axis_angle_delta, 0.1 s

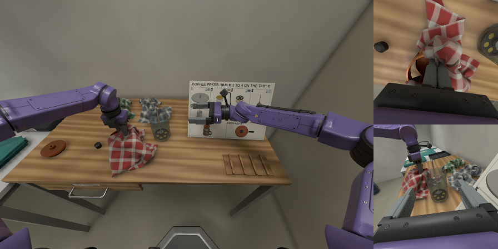R 568 -29 1041, 19 97 -17, 98 -19 0, 94. L 530 306 948, -1 0 -100, 1 -100 0, 6. Base. Head 0 45. Camera 131 0 1404, 71 0 -71, 0 -100 0

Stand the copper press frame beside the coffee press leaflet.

right position: 0.0 0.0 0.0
left position: 0.3 0.1 -0.4; rotation: 0.19 -0.85 -0.49 0.2; gripper: 0.2
base: 0.0 0.0 0.0
head: 0.1 0.0
